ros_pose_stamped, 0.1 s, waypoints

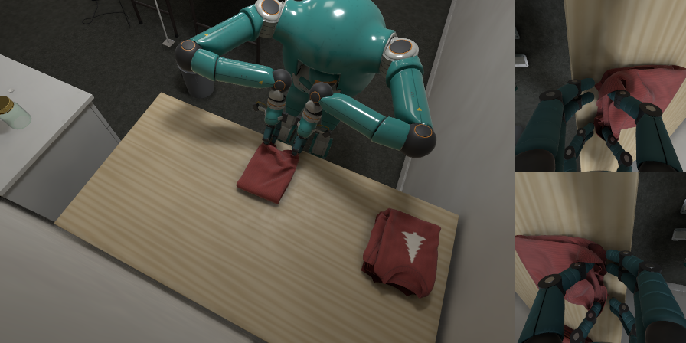R 428 -64 30, 38 6 -92, -93 3 -38, 16, tips 0 -17 146, 12 16 147, -12 16 147. L 425 39 33, 38 -7 -92, 93 1 38, 17, tips 0 18 146, 12 -16 147, -12 -16 147. Base. Camera 976 135 950, -41 -18 -90, -43 90 1
right_pose: {position: {x: 0.4278, y: -0.0640, z: 0.0302}, orientation: {x: -0.686, y: 0.701, z: -0.113, w: 0.158}}
right_gripper: {position: 0.0161}
right_thumb: {thumb_x: 0.0000, thumb_y: -0.0172, thumb_z: 0.1456}
right_index: {index_x: 0.0115, index_y: 0.0159, index_z: 0.1468}
right_middle: {middle_x: -0.0115, middle_y: 0.0159, middle_z: 0.1471}
left_pose: {position: {x: 0.4250, y: 0.0393, z: 0.0326}, orientation: {x: 0.694, y: 0.693, z: 0.111, w: 0.162}}
left_gripper: {position: 0.0165}
left_thumb: {thumb_x: 0.0000, thumb_y: 0.0175, thumb_z: 0.1457}
left_index: {index_x: 0.0115, index_y: -0.0161, index_z: 0.1470}
left_middle: {middle_x: -0.0115, middle_y: -0.0162, middle_z: 0.1465}
base: {forward: 0.0000, left: 0.0000, turn_left: 0.000}

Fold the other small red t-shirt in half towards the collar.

right_pose: {position: {x: 0.4115, y: -0.0644, z: 0.0293}, orientation: {x: -0.697, y: 0.706, z: -0.062, w: 0.109}}
right_gripper: {position: 0.0234}
right_thumb: {thumb_x: 0.0000, thumb_y: -0.0210, thumb_z: 0.1456}
right_index: {index_x: 0.0115, index_y: 0.0194, index_z: 0.1468}
right_middle: {middle_x: -0.0115, middle_y: 0.0193, middle_z: 0.1471}
left_pose: {position: {x: 0.4078, y: 0.0403, z: 0.0336}, orientation: {x: 0.703, y: 0.699, z: 0.064, w: 0.113}}
left_gripper: {position: 0.0238}
left_thumb: {thumb_x: 0.0000, thumb_y: 0.0207, thumb_z: 0.1457}
left_index: {index_x: 0.0115, index_y: -0.0203, index_z: 0.1470}
left_middle: {middle_x: -0.0115, middle_y: -0.0201, middle_z: 0.1465}
base: {forward: -0.0002, left: 0.0000, turn_left: 0.000}
